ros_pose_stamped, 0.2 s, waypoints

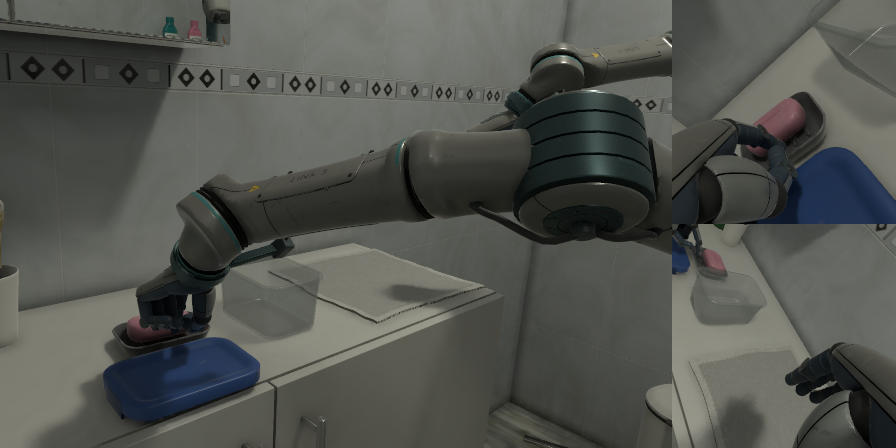R 499 0 1017, 0 0 -100, 90 44 0, 93, tips 15 -10 122, 21 103 119, 4 105 123, -13 105 119, -28 101 98. L 643 480 838, 1 1 -100, -99 15 -1, 0, tips 32 -78 94, 29 -107 117, 5 -29 74, -8 -26 68, -19 -29 64. Camera 107 865 1167, 60 -76 -24, -77 -63 6
right_pose: {position: {x: 0.4991, y: 0.0002, z: 1.0170}, orientation: {x: -0.531, y: -0.848, z: 0.000, w: 0.000}}
right_gripper: {position: 0.0931}
right_thumb: {thumb_x: 0.0148, thumb_y: -0.0097, thumb_z: 0.1220}
right_index: {index_x: 0.0213, index_y: 0.1034, index_z: 0.1191}
right_middle: {middle_x: 0.0039, middle_y: 0.1051, middle_z: 0.1229}
right_ring: {ring_x: -0.0126, ring_y: 0.1054, ring_z: 0.1195}
right_little: {little_x: -0.0284, little_y: 0.1015, little_z: 0.0984}
left_pose: {position: {x: 0.6430, y: 0.4802, z: 0.8380}, orientation: {x: -0.652, y: 0.758, z: 0.000, w: 0.005}}
left_gripper: {position: 0.0000}
left_thumb: {thumb_x: 0.0323, thumb_y: -0.0785, thumb_z: 0.0941}
left_index: {index_x: 0.0288, index_y: -0.1072, index_z: 0.1169}
left_middle: {middle_x: 0.0055, middle_y: -0.0290, middle_z: 0.0741}
left_ring: {ring_x: -0.0081, ring_y: -0.0261, ring_z: 0.0684}
left_little: {little_x: -0.0193, little_y: -0.0288, little_z: 0.0644}

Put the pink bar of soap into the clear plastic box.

right_pose: {position: {x: 0.4992, y: 0.0000, z: 1.0169}, orientation: {x: -0.531, y: -0.848, z: 0.000, w: 0.000}}
left_pose: {position: {x: 0.6533, y: 0.4788, z: 0.8580}, orientation: {x: -0.652, y: 0.758, z: 0.000, w: 0.004}}
left_thumb: {thumb_x: 0.0322, thumb_y: -0.0785, thumb_z: 0.0941}
left_index: {index_x: 0.0289, index_y: -0.1098, index_z: 0.1159}
left_middle: {middle_x: 0.0054, middle_y: -0.0288, middle_z: 0.0744}
left_ring: {ring_x: -0.0085, ring_y: -0.0260, ring_z: 0.0692}
left_little: {little_x: -0.0185, little_y: -0.0288, little_z: 0.0650}
